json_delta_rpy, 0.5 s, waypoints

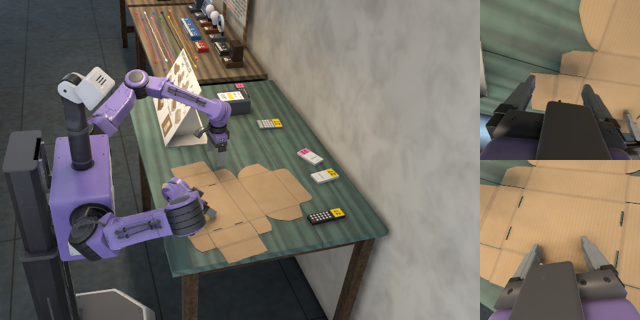R 440 45 21, 53 39 -76, 59 -81 0, 80. L 527 274 84, -1 2 -100, 19 -98 -2, 94. Base. Camera 176 -1279 1229, 23 78 -59, 97 -23 7

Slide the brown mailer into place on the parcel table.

{"right": {"position": {"x": -15.9, "y": -37.6, "z": -5.0}, "rotation": {"roll": -0.6, "pitch": 0.8, "yaw": -0.2}}, "left": {"position": {"x": 0.6, "y": -0.5, "z": 0.0}, "rotation": {"roll": 0.1, "pitch": 0.0, "yaw": 0.0}}}
